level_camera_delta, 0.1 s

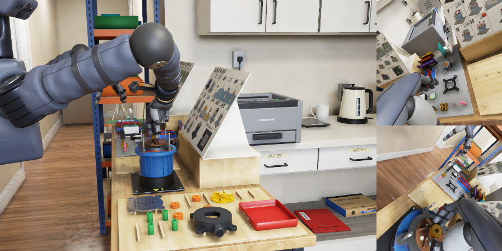R -111 271 1191, -1 100 3, -36 -4 93, 30, tips 15 24 124, 24 69 125, 7 69 125, -10 40 65, -21 39 59. L -321 206 1515, 0 100 0, -85 0 -53, 96, tips 15 12 123, 21 -106 124, 4 -106 125, -13 -107 122, -28 -104 102. Base. Camera 446, 0 20 98, 100 1 0

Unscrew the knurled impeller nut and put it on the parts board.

R499500500500531500500t500500500i500500500m500500500r500500500l500499500 L500501501 B500500500
